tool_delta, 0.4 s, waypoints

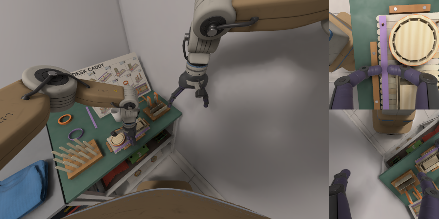R 93 323 301, 0 100 0, -100 0 0, 126, tips 0 -74 146, 0 74 147. L -194 585 262, -18 97 -16, -67 0 74, 7, tips 0 13 130, 0 -11 131. Base. Head 0 49. Camera 590, 0 76 65, 100 0 0

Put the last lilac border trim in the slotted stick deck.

R500500500500500500500i500500500 L503502489500501501512t500506500i500493500
